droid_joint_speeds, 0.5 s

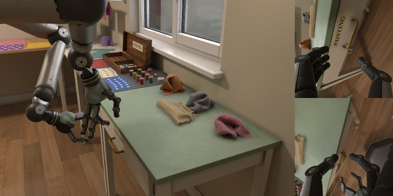R joints 96 44 -116 129 -66 -31 -29, 461 -190 905, 35 0 -94, -88 -34 -33, 26, tips 0 -23 145, 23 102 129, 0 21 147, -23 103 129. L joints 65 7 -143 104 3 -94 153, 423 40 746, 83 2 -55, -53 -23 -82, 69, tips 0 43 145, 23 -44 147, 0 -43 147, -23 -42 146. Torso joints 775. Base. Camera 237 -996 1327, 38 84 -39, 91 -41 -1

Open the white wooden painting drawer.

[0.00, 0.00, 0.00, 0.00, 0.00, 0.00, 0.00, 0.79, 0.000, 0.000, 0.000, 0.000, 0.000, 0.000, 0.000, 0.000, 0.000, 0.000, 0.000, 0.000, -0.21, -0.29, -0.05, -0.59, -0.14, 0.13, -0.21, 0.58, 0.000, -0.008, 0.000, 0.000, 0.011, 0.000, 0.000, 0.014, 0.000, 0.000, 0.014, 0.000, 0.000, 0.000, 0.000, 0.000]
